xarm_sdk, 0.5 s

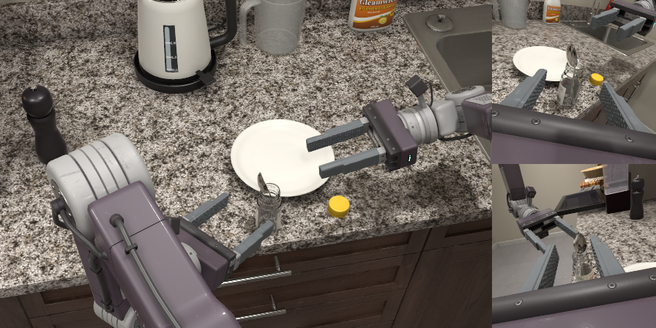R 534 -35 162, -8 98 -16, 100 9 2, 48. L 482 102 105, 63 -74 -25, -76 -65 0, 79. Camera -134 248 946, 64 -15 -75, -21 -98 2
right.set_servo_cartesian([534.1, -34.8, 161.6, 173.5, -80.8, 101.4])
right.set_gripper_position(372)
left.set_servo_cartesian([482.2, 102.4, 104.8, 180.0, -75.8, -49.7])
left.set_gripper_position(611)

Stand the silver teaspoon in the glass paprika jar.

right.set_servo_cartesian([535.5, -46.7, 175.0, 173.9, -81.0, 101.3])
right.set_gripper_position(395)
left.set_servo_cartesian([481.3, 102.7, 105.9, 179.6, -75.9, -49.6])
